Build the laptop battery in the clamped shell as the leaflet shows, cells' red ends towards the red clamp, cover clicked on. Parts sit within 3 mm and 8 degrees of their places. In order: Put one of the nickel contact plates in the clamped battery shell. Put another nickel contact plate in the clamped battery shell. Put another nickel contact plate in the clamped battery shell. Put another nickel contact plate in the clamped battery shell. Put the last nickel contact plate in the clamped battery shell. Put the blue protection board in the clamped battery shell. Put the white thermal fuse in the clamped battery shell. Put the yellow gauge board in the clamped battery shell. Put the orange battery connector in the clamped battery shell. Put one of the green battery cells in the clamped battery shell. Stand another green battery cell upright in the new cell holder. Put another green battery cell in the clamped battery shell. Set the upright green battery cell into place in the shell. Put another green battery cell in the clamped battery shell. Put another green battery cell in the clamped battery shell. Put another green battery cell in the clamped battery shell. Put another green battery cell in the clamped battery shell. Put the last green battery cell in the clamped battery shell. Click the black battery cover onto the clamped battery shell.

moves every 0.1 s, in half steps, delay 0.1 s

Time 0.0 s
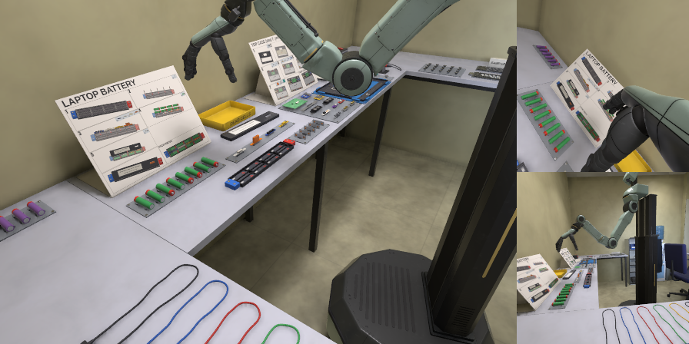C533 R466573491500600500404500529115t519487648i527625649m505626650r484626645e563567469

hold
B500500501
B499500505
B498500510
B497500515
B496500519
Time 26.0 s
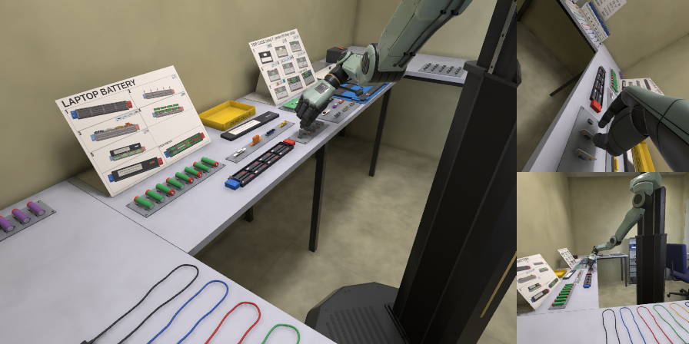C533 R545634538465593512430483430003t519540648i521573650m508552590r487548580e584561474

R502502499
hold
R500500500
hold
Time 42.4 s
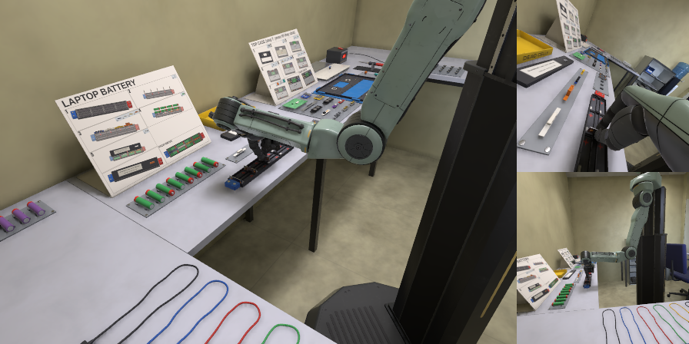C533 R504637487506598520574482565000t519548648i522562650m508554576r486552568e558587414

R500504500
R499504498
hold
R497502497
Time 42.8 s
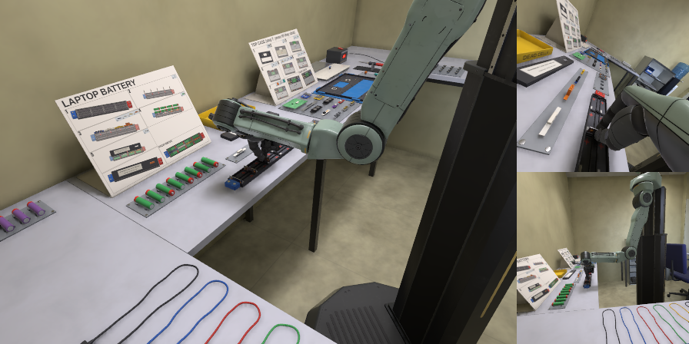C533 R504638487506598521574481565000t519548648i522562650m508554576r486552568e558587414

R497504497
R499504496t503517494
R499502496
R499502498503500500500
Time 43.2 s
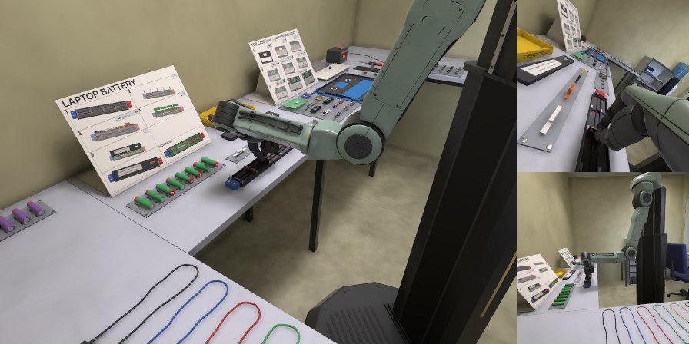C533 R504638486506598521574481565000t519548648i522562650m508554576r486552568e558587414

R500502500504500499500
R500504500
R501504502502500499500
hold
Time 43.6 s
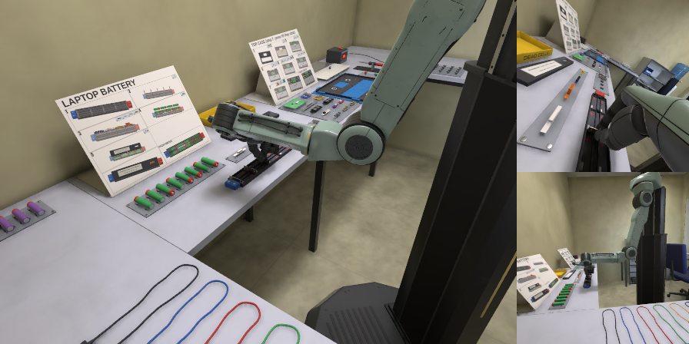C533 R504639486507597523574480564000t519548648i522562650m508554576r486552568e558587414

R500502500
hold
hold
Rt502509497i502491497
Rt500501500i500499500
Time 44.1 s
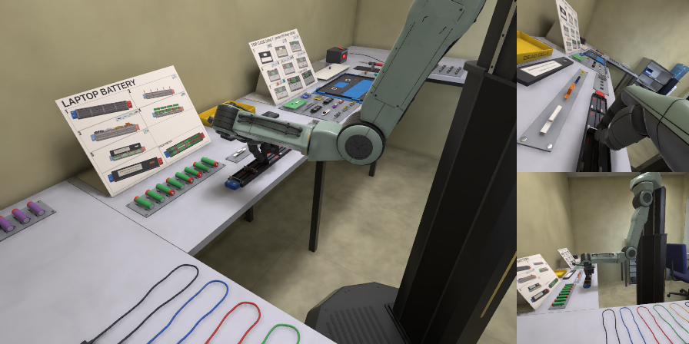C533 R504639487507597523574479564000t519548648i522562650m508554576r486552568e557587414

Rt500499500i500501500
hold
Rt500499500i500500499
Rt500499500i500501500
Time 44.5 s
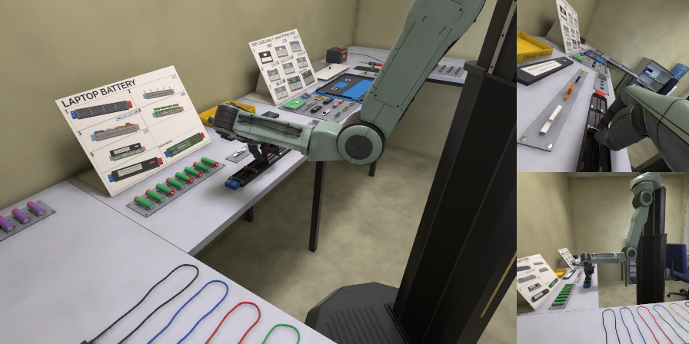C533 R504639487507597523574479564000t519546649i522564651m508554576r486552568e558587414

Rt500495500i499505500m500500501r500500501
Rt500491500i498509499m500499506r500498505
Rt501490500i499507500m500499505r500499506
Rt500492500m500499508r500499506
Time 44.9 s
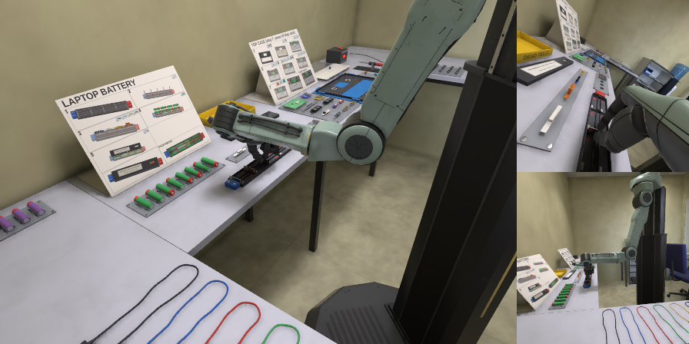C533 R504639487507597523574479564000t519542648i522569650m508554578r487551569e558587414

Rt500494500i500501500m500500505r500499506
Rm499501504r500498505
R500492500m499500503r500498504
R500478500
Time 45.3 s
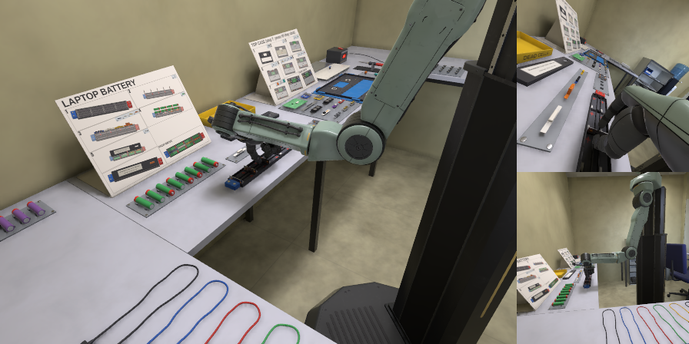C533 R504639487507597523574479564008t520536648i521573650m508554585r487549578e558587414

R509472511t500502501m500500502
R525474532499500498500t500505500m500500502
R543482556496500498500t500506500
R561490577494502500500m500499501
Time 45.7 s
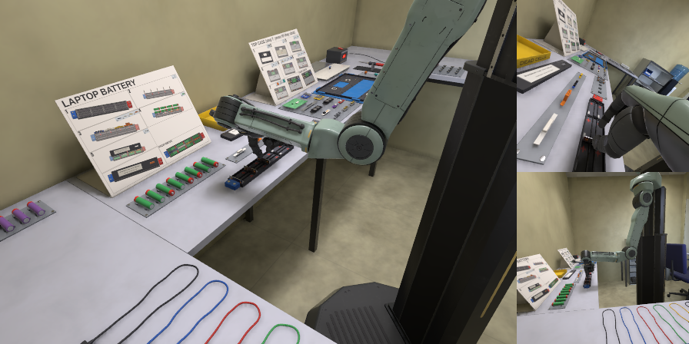C533 R506634490508597523574479564008t520536649i521573650m508553588r487548579e559587415

R572496589496502501500m500499501
R574498592494500500500
R574498592494500500500
R573498593494500500500
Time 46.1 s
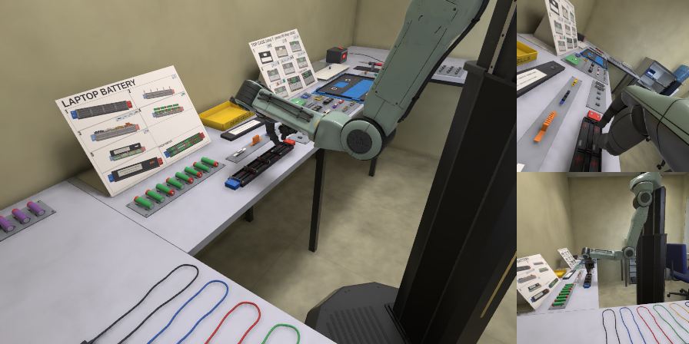C533 R519633506508598518574482564003t520540648i521573650m508552590r487548579e562587420

R573500593494500500500
R574500595494500500500
R574498595494500500500
R573500593494500500500
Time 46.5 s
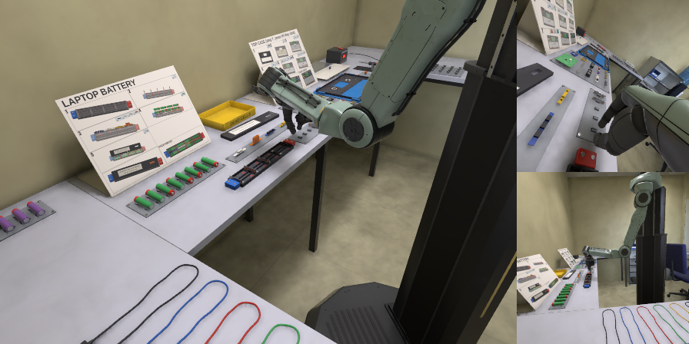C533 R537632530508599511574487566003t520540648i521573650m508552590r487548579e564585430

R566500583497500500500
R556500571498500501500
R540504552
R526506533500500500500
